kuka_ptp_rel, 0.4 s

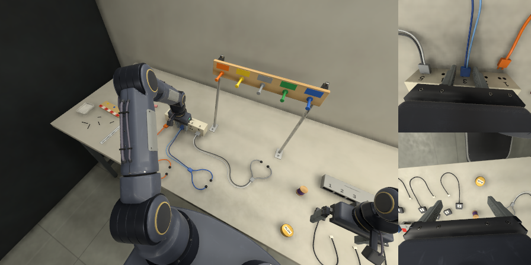R joints 8 5 -1 130 -28 45 11, 308 -280 186, 0 0 -100, 0 100 0, 110. L joints 21 51 -6 79 -19 38 -12, 537 401 33, 9 0 -100, 1 100 0, 40. Torso joints 563. Base. Camera 39 35 769, 54 29 -79, 46 -89 0

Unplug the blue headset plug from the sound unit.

L: GRIP(2.6)
